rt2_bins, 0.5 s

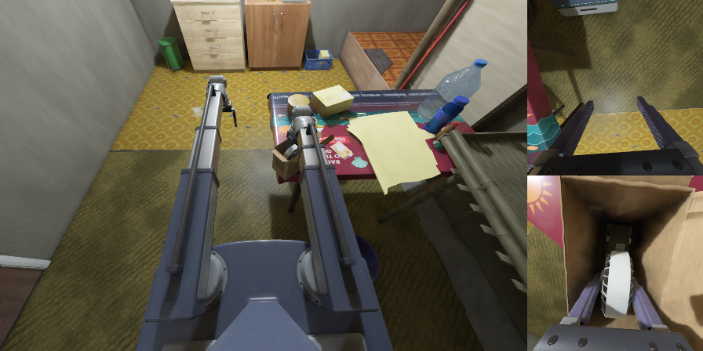R 575 -165 108, 0 0 -100, -80 -60 0, 48. L 793 170 108, 0 0 -100, 0 100 0, 80. Camera 30 -3 793, 53 -2 -85, -4 -100 0

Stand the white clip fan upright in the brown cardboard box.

0 129 128 128 127 128 128 132 128 128 128 128 128 128 0
